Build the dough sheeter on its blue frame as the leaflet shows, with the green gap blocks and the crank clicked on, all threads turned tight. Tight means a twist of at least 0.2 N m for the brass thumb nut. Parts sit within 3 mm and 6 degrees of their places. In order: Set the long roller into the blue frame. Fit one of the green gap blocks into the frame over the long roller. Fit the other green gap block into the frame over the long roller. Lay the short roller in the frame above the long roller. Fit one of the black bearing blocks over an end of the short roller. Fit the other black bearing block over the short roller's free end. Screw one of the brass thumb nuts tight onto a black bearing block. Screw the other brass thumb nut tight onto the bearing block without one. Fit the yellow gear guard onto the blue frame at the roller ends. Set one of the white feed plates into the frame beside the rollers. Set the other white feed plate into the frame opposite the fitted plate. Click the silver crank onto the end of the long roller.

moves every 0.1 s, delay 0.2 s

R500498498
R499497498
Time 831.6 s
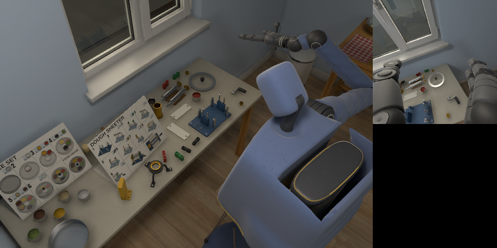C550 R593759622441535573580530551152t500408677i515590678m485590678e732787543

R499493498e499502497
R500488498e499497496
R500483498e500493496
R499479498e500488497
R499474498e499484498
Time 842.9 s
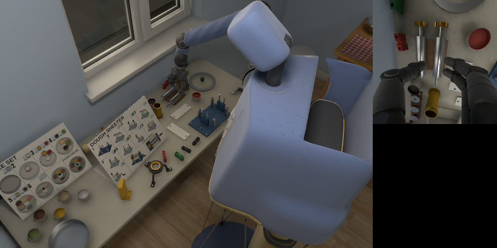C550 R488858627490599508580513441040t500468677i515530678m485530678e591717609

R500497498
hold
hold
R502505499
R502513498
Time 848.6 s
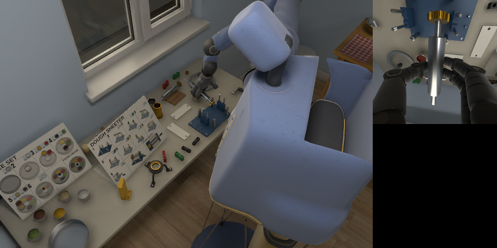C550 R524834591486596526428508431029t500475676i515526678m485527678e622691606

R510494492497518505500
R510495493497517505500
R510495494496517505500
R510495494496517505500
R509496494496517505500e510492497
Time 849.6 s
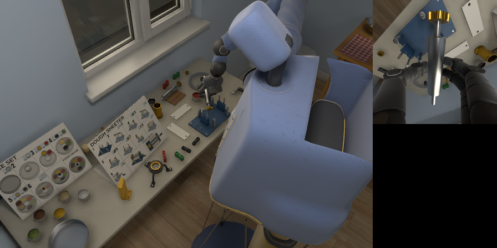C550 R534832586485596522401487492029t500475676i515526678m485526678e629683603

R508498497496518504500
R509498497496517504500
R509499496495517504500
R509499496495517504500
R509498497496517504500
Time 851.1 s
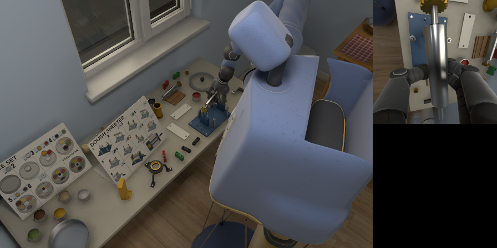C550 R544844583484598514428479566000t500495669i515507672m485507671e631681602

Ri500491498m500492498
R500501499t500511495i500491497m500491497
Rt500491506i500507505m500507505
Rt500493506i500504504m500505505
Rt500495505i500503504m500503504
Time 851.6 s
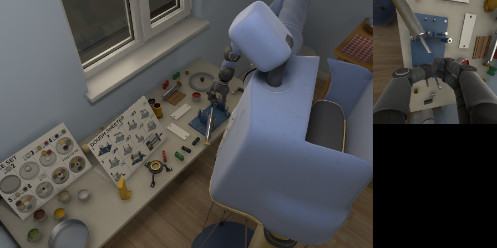C550 R544844583484598514428478566000t500496671i515506674m485506673e631681602

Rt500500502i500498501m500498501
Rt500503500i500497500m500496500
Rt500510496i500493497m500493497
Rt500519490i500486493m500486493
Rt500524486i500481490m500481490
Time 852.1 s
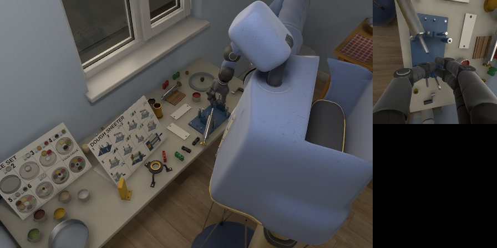C550 R544844583484598514428478566000t500493676i515507677m485507677e631681602

Rt500516491i500486494m500487494
Rt500510495i500491497m500492497
R500498496501499500500t500505496i500496498m500496498
R498496492502498499500t500490501i500510501m500510501
R496493486503496497500t500476502i500517501m500522502
R494490479504494494500t500470503i500524502m500528503
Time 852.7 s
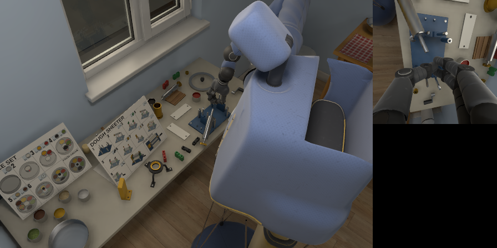C550 R544844582484598515427478565000t500495674i515505676m485505676e630682602

R492490473506492492500i500523501m500522501
R490491466507490491500t500488500m500512500
R489495465507490490500
R489501467506490489500t500499500
R491505471505491490500i500501500m500499500
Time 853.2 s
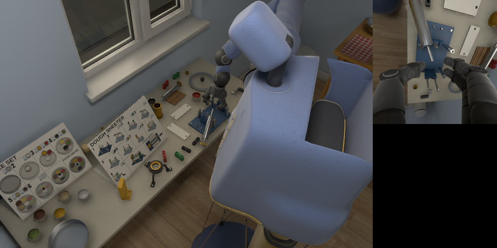C550 R540840569493597522416482551047t500464677i515533678m485534678e618698606

R493505480504495493500i500499500m500499500
R496504488503497495500i500499500e473523502
R499503490502498496500e479515501
R498503491501498497500e483512499
R498504491501498497500e484512499
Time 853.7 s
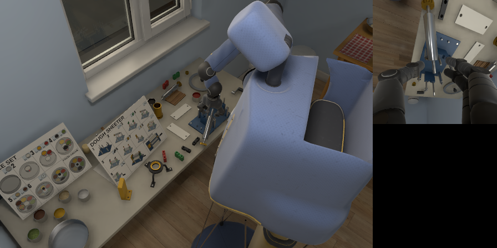C550 R537842559502596528409490540048t500464677i515534678m485534678e600717608

R497503491501498497500e483511499
R497504490501498497500e477506501
R498504490501498497500e473500502
R498503491501498497500e469495502
R498511490502497496500e463501501
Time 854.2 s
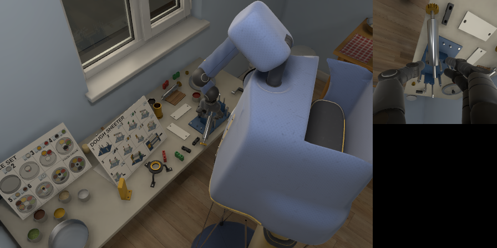C550 R535845554506595530407494536048t500464677i515534678m485534678e587722608

R497522487502497495500e456510498
R497523489501498496500e466508498
R499516495e487502499
R501508498e498497501
R502503498e500494502
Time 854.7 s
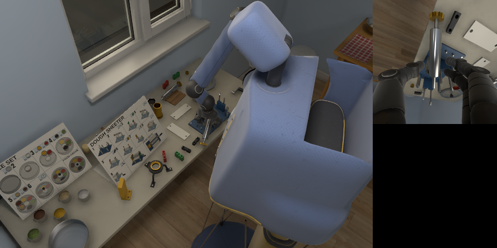C550 R534854550510594532405500531048t500464677i515534678m485534678e568725608

hold
hold
hold
hold
R500505499e499496501
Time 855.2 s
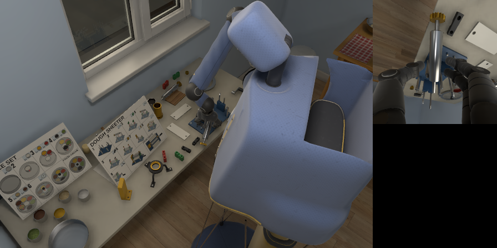C550 R534856550510594532405500531048t500464677i515534678m485534678e566724608

R499512499500499500500e493496500
R499517499e494500499
R499520499e500506498
R500517499
R501511498
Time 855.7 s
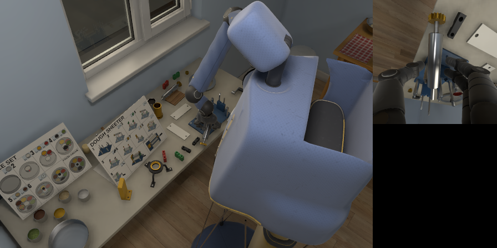C550 R533864550510594533405500531048t500464677i515534678m485534678e562725607

R501505498500500500500
hold
hold
Rt500504500i500496500m500496500
R501498499t500505500i500495500m500495500
Rt500505500m500495500
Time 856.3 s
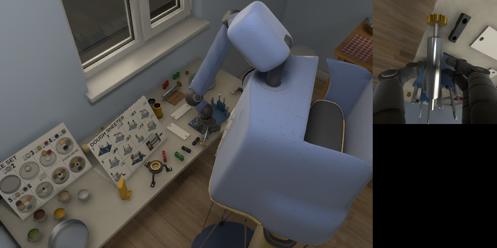C550 R534867550510594532405500531047t500464677i515534678m485534678e562727606

Rt500505500i500495500m500495500
Rt500505500i500495500m500495500
Rt500505500i500495500m500495500
Rt500499500i500499500m500495500
Rt500505499i500496499m500496499
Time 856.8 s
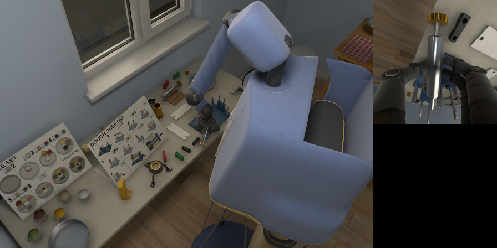C550 R534867550510594532405500531033t500471677i515527678m485526678e562727606

Rt500516494i500488496m500489496
Rt500526490i500481493m500482493
Rt500527488i500479492m500480492
Rm500480492
Ri500479493
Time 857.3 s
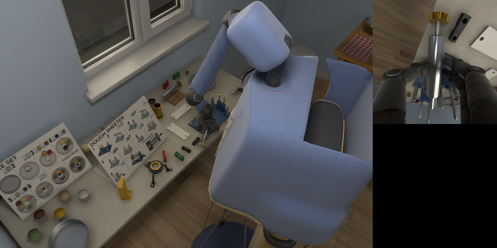C550 R534867550510594532405500531029t500474676i515526678m485524678e562727606

Rt500525490
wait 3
R500489498
R502480497
R509471496
R516463496
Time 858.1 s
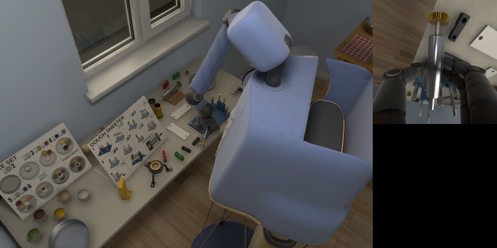C550 R534864550510594532405500531028t500474676i515526678m485524678e563726607

R518461504
R519463514
R519463519e548467506
R517463521e551465504
R512466525
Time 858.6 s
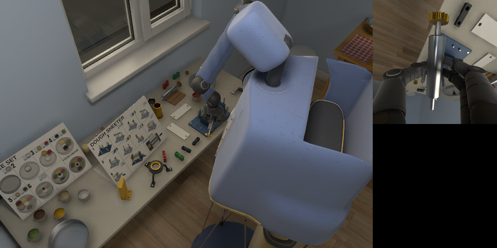C550 R543845555510594532405500530028t500474676i515526678m485524678e580713611

R507468527
R504471523497502501500
R503474516492505503500
R504479503488507506500
R505485492486508507500
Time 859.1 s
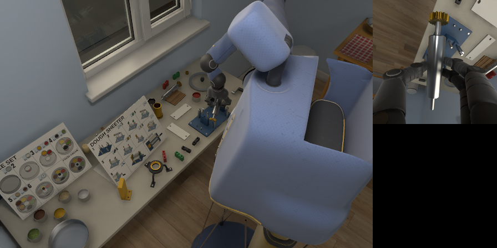C550 R547830567510596528406500533028t500474676i515526678m485524678e603700610

R504489490486509507500
R502493494486510506500
R498499507487511506500
R494506521488513507500
R491514534491513506500
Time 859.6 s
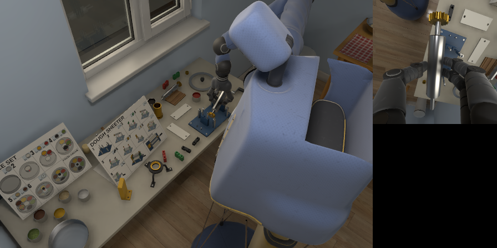C550 R548826566501600500414501550028t500474676i515526678m485524678e636688600

R490519541494512505500e509501496
R491525534497510504500
R494528523499507503500
R497523510
R500516501500501501500
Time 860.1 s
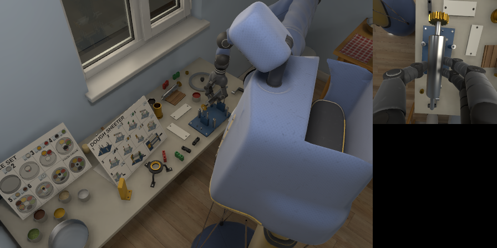C550 R543839584491599489425501566028t500474676i515526678m485524678e638689599

R501508498
R501502498
hold
hold
hold
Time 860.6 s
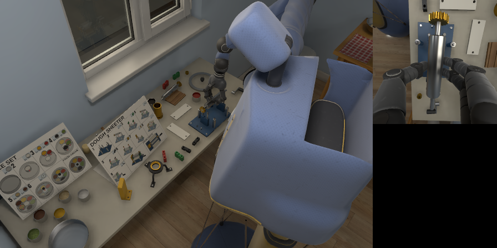C550 R543844584491599489426500567028t500474676i515526678m485524678e635690600

R501504499i500478492m500479492
R501512499
R502518499500499500500
R501521500500499501500
R501523500
R501522499
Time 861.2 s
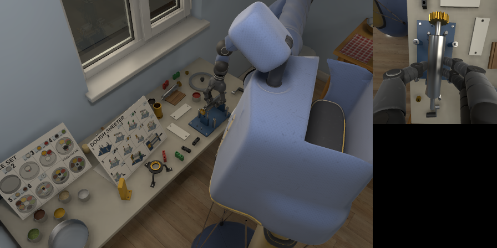C550 R543852584491599489425500566028t500474676i515526678m485524678e630692603

R501518498
R501513498
R501509499
R501506499
hold
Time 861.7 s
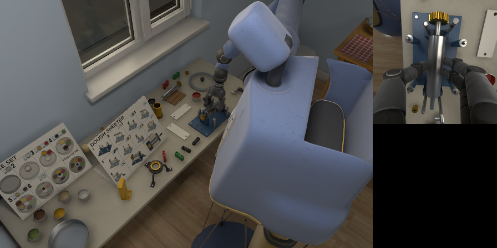C550 R544863584490599489425500566028t500474676i515526678m485524678e623695605

R500498499
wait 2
R500500499t500513496i500489497m500489497
Rt500501500i500499500m500499500
Rt500498500i500501500m500501500
Rt500498500i500503500m500503500
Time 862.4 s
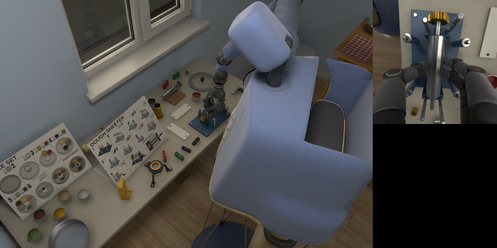C550 R544865584490599489425500566029t500474676i515526678m485524678e622696605

Rt500497500i500504500m500504500
Rt500496500i500505500m500506500
Rt500495500i500503500
Rt500497500i500502500
hold
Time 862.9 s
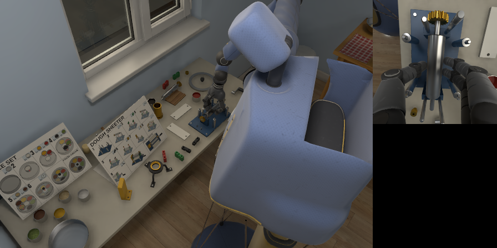C550 R544865585490599489425500566039t500469676i515531678m485530678e622696605

hold
R500494499
R500486499
R501476499
R502466498
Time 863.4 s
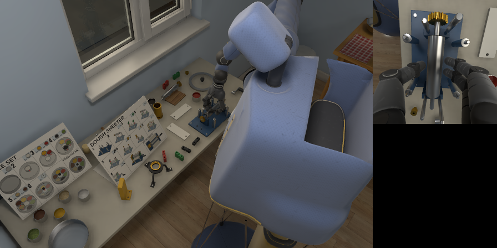C550 R543863585490599489425500566043t500467676i515532678m485532678e623695605

R500460497501500500500
R499459494504499500500
R495467489509499500500t500491500i500509500m500509500
R491479483514500500500
R487488478517500500500m500508500
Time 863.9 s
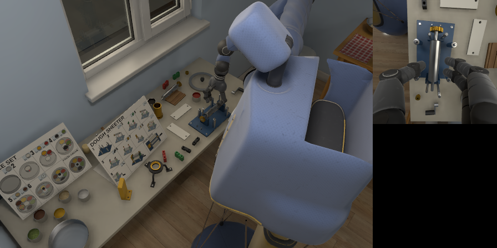C550 R542844583489599496425494566046t500465676i515533678m485533678e635689601

R484492473517499501500
R480494466515499501500
R477496459511498501500e448520517
R472498455506497501500e438520516
R470500453502496501500
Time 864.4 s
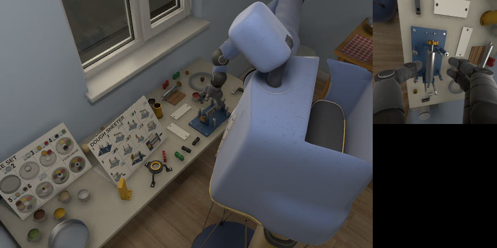C550 R533840568487597523424476560060t500458676i515541678m485541678e617696607

R471502453498496500500
R472502454496497500500
R472503455496497501500e445516503
R473503455496496501500
R472502455496496500500
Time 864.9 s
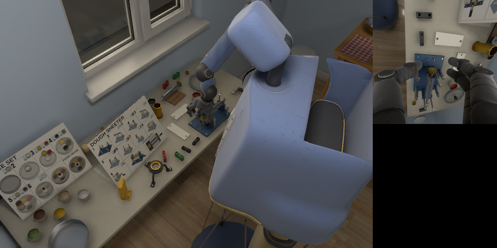C550 R517841544484597520421475556060t500458676i515541678m485541678e582707611

R472503455496496500500
R472507456494497500500e453515491
R473512458492497499500e464513492
R475519462490496497500e476514493
R478527467487496495500e488515494
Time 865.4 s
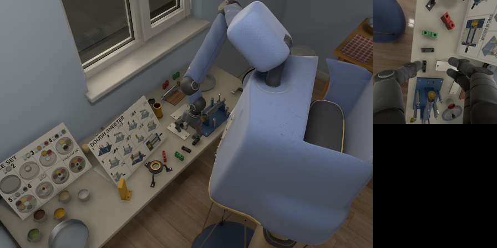C550 R501846520483598509417481552060t500458676i515541678m485541678e550717607

R482532474487497495500e496516495
R488534483490498497500e501516496
R494529490494499499500
R498521496
R501513500499500500500
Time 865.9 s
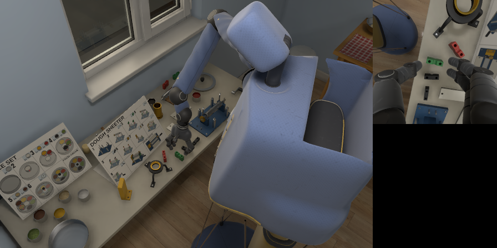C550 R493863507491599491414497550061t500458676i515541678m485541678e542726603

R501505500
R501501500
hold
R500499499
hold
